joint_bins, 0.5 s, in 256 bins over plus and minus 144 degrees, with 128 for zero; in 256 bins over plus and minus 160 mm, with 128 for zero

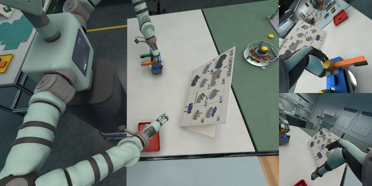R joints 110 106 -142 123 -139 -17 -106, 387 -308 1086, 14 50 -85, 88 32 34, 81, tips 13 -10 103, 18 89 104, 3 90 105. L joints 106 52 -134 113 2 -4 102, 422 125 985, 0 0 -100, -47 88 0, 33, tips 13 -17 105, 18 -61 105, 3 -62 106. Torso joints 357. Base. Camera 381 -484 1714, -8 46 -88, 99 -4 -12

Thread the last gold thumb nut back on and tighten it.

128 128 128 128 128 128 128 255 128 128 128 128 128 128 128 128 128 128 128 128 128 128 128 128 61 127 122 128 128 133 128 128 134 128 128 128 128 128
